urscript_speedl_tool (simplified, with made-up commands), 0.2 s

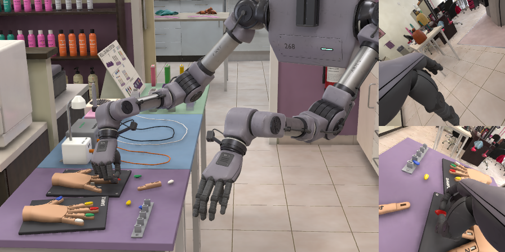R -252 712 1693, 19 98 1, -28 7 -96, 2, tips 16 33 108, 22 56 109, 5 44 72, -11 40 64, -27 37 58. L 38 600 1258, -11 99 -9, 48 14 87, 96, tips 15 12 123, 26 -105 124, 5 -106 125, -16 -106 122, -40 -102 103. Base. Camera 739, -1 30 95, 100 2 0

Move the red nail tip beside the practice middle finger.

right: speedl(in_tool([0.011, 0.017, 0.038, 0.05, 0.11, 0.01]), a=5)
right: rq_move(255)
right: set_thumb([0.000, 0.005, -0.001])
right: set_index([0.000, -0.005, 0.001])
right: set_middle([0.000, 0.000, -0.005])
right: set_ring([0.000, 0.000, 0.000])
right: set_little([0.000, 0.000, 0.000])
left: speedl(in_tool([0.000, 0.000, 0.000, 0.00, 0.00, 0.00]), a=5)
left: rq_move(0)
left: set_thumb([0.000, 0.000, 0.000])
left: set_index([0.000, 0.000, 0.000])
left: set_middle([0.000, 0.000, 0.000])
left: set_ring([0.000, 0.000, 0.000])
left: set_little([0.000, 0.000, 0.000])
set_base([0.000, 0.000, 0.00])
